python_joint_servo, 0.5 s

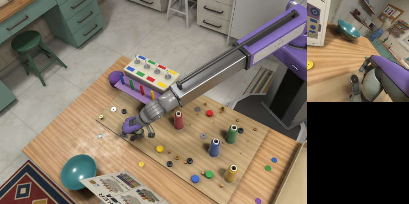R joints -3 82 296 -24 -47 39, 949 -1 25, 5 -3 -100, 91 -42 6, 19, tips 17 21 105, 17 74 105, 7 36 87, -9 32 78, -18 32 70. Torso joints 693. Base. Camera 984 562 1037, -17 -56 -81, -89 43 -11
arm.servo_j([-0.047, 1.436, 0.296, -0.424, -0.824, 0.675])
arm.gripper.move(0.019)
arm.move_thumb(0.017, 0.021, 0.105)
arm.move_index(0.017, 0.074, 0.105)
arm.move_middle(0.007, 0.036, 0.087)
arm.move_ring(-0.009, 0.032, 0.078)
arm.move_little(-0.018, 0.032, 0.070)
torso.move(0.693)
base.move(0.000, 0.000, 0.000)

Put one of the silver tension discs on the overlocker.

arm.servo_j([-0.048, 1.410, 0.300, -0.434, -0.801, 0.691])
arm.move_index(0.017, 0.075, 0.105)
arm.move_middle(0.006, 0.036, 0.087)
arm.move_little(-0.018, 0.033, 0.070)
